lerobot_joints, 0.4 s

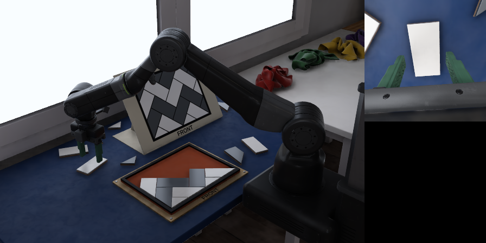R joints -35 67 48 0 65 110, 661 334 44, 0 0 -100, -97 -25 0, 64. Torso joints 492. Base. Camera -539 1053 903, 63 -61 -47, -70 -72 -1
{"j1.pos": -34.5, "j2.pos": 67.2, "j3.pos": 47.5, "j4.pos": -0.2, "j5.pos": 65.4, "j6.pos": 110.3, "grip.pos": 58, "t1.pos": 492.1, "forward.pos": 0.0, "left.pos": 0.0, "turn_left.pos": 0.0}

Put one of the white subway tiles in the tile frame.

{"j1.pos": -34.5, "j2.pos": 67.8, "j3.pos": 47.8, "j4.pos": 0.2, "j5.pos": 64.4, "j6.pos": 110.2, "grip.pos": 58, "t1.pos": 492.0, "forward.pos": -0.1, "left.pos": 0.0, "turn_left.pos": 0.0}
